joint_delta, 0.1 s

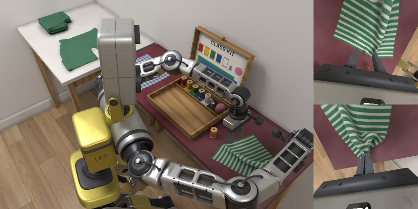R joints 112 53 -111 72 -70 90 -88, 509 -354 57, -3 12 -99, 96 26 0, 2. L joints 114 -18 -114 53 -51 75 -13, 459 -157 57, 3 -11 -99, -97 -25 0, 40. Torso joints 237. Base. Camera -83 -672 934, 26 66 -70, 92 -40 -3

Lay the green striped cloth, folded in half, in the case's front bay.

R496500500500499497499499 L490500494505494489503500 B500500500
